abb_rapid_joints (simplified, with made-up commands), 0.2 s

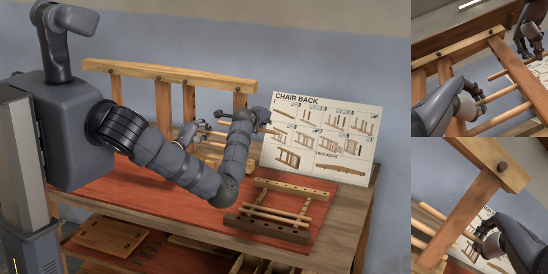R joints 39 31 -30 90 28 -45 18, 714 -197 214, 49 14 -86, 84 21 51, 9, tips 15 34 124, 23 58 125, 6 58 126, -10 43 56, -22 42 51. L joints 49 12 -90 75 -61 -76 120, 658 -7 163, 94 -6 -33, -33 -9 -94, 9, tips 16 -35 124, 24 -59 125, 6 -59 125, -10 -42 56, -22 -42 51. Torso joints 687. Base. Camera -703 -1148 1000, 69 58 -43, 64 -77 -1
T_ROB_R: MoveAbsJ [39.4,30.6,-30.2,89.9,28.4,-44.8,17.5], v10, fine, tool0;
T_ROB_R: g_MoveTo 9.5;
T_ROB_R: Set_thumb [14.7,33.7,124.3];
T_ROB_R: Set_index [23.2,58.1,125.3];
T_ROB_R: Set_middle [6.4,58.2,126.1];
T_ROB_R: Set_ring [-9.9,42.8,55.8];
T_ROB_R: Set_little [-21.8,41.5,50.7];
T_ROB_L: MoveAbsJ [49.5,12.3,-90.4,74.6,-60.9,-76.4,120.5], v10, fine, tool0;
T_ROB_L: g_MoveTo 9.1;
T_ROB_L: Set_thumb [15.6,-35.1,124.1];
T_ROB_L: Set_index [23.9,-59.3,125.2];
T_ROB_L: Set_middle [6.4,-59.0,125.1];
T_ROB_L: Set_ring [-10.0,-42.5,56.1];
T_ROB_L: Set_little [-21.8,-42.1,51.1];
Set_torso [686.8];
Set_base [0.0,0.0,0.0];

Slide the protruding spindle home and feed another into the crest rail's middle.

T_ROB_R: MoveAbsJ [38.9,28.5,-30.5,91.3,25.1,-46.5,19.4], v150, fine, tool0;
T_ROB_R: g_MoveTo 0.0;
T_ROB_R: Set_thumb [17.2,45.1,121.1];
T_ROB_R: Set_index [22.2,52.5,123.4];
T_ROB_R: Set_middle [5.7,53.7,123.8];
T_ROB_R: Set_ring [-10.1,43.0,55.7];
T_ROB_R: Set_little [-21.3,41.1,51.0];
T_ROB_L: MoveAbsJ [49.5,12.4,-90.4,74.7,-60.9,-76.4,120.5], v10, fine, tool0;
T_ROB_L: g_MoveTo 0.0;
T_ROB_L: Set_thumb [16.2,-45.9,120.6];
T_ROB_L: Set_index [22.7,-52.6,123.1];
T_ROB_L: Set_middle [5.8,-53.8,123.1];
T_ROB_L: Set_ring [-10.5,-42.0,56.5];
T_ROB_L: Set_little [-21.4,-41.7,51.5];
